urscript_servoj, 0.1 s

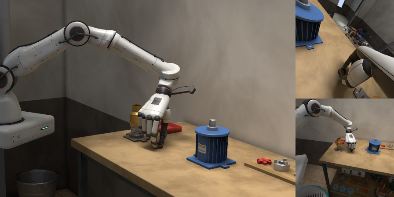R joints -33 53 67 -62 101 103, 655 237 22, 1 0 -100, -3 -100 0, 17, tips 21 39 176, 21 92 178, 9 61 100, -14 57 90, -30 56 80. Torso joints 498. Base. Camera 1475 -1476 585, -44 87 -20, 89 46 2
servoj([-0.5722, 0.9205, 1.1634, -1.0744, 1.7670, 1.7923])
rq_move(224)
set_thumb([0.021, 0.039, 0.176])
set_index([0.021, 0.092, 0.178])
set_middle([0.009, 0.061, 0.100])
set_ring([-0.014, 0.057, 0.090])
set_little([-0.030, 0.056, 0.080])
set_torso([0.498])
set_base([0.000, 0.000, 0.0000])

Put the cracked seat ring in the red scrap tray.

servoj([-0.5733, 0.9039, 1.1676, -1.0824, 1.7785, 1.7744])
rq_move(252)
set_thumb([0.022, 0.050, 0.174])
set_index([0.023, 0.082, 0.176])
set_middle([0.009, 0.061, 0.096])
set_ring([-0.014, 0.057, 0.086])
set_little([-0.029, 0.057, 0.077])
